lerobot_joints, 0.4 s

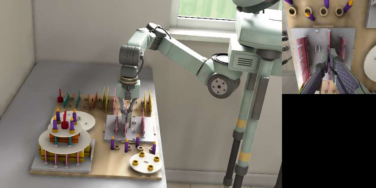R joints 21 110 -79 110 -67 93 -10, 577 273 878, 0 0 -100, 98 20 0, 2. Torso joints 544. Camera 336 1499 1570, 14 -89 -43, -98 -19 7
{"j1.pos": 20.7, "j2.pos": 110.5, "j3.pos": -79.4, "j4.pos": 109.6, "j5.pos": -67.4, "j6.pos": 92.7, "j7.pos": -10.5, "grip.pos": 2, "t1.pos": 543.8}

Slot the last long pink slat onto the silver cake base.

{"j1.pos": 20.7, "j2.pos": 110.5, "j3.pos": -79.4, "j4.pos": 109.6, "j5.pos": -67.3, "j6.pos": 92.7, "j7.pos": -10.5, "grip.pos": 14, "t1.pos": 543.7}
